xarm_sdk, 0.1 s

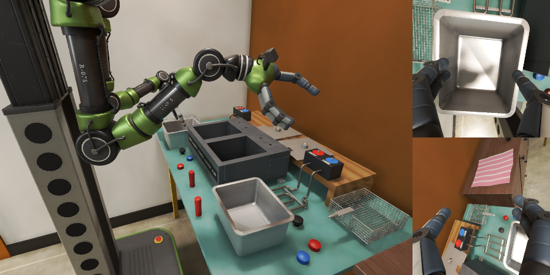R 501 -415 1166, 52 -67 -53, -85 -33 -41, 104, tips 0 -61 145, 12 60 147, -12 60 147. L 379 315 897, 33 0 -94, 1 -100 0, 105, tips 0 62 145, 12 -61 146, -12 -61 146. Base. Camera 136 -801 1321, 30 85 -43, 94 -34 -3
right.set_servo_cartesian([501.3, -414.8, 1166.2, -142.5, -47.9, -98.3])
right.set_gripper_position(704)
right.move_thumb(0.0, -61.4, 145.3)
right.move_index(11.5, 60.1, 146.5)
right.move_middle(-11.5, 60.1, 146.5)
left.set_servo_cartesian([379.4, 314.8, 897.2, 179.9, -19.1, 0.5])
left.set_gripper_position(709)
left.move_thumb(0.0, 61.7, 145.5)
left.move_index(11.5, -60.5, 146.4)
left.move_middle(-11.5, -60.5, 146.4)
base.move(0.0, 0.0, 0.0)

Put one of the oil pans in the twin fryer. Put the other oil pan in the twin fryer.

right.set_servo_cartesian([481.8, -403.5, 1105.8, -152.8, -37.9, -93.3])
right.set_gripper_position(707)
right.move_thumb(0.0, -61.6, 145.3)
right.move_index(11.5, 60.9, 146.2)
right.move_middle(-11.5, 60.9, 146.2)
left.set_servo_cartesian([379.4, 315.1, 896.5, 179.9, -19.1, 0.0])
left.set_gripper_position(707)
left.move_thumb(0.0, 62.0, 145.2)
left.move_index(11.5, -60.3, 146.2)
left.move_middle(-11.5, -60.3, 146.2)
base.move(0.1, -0.1, 0.0)
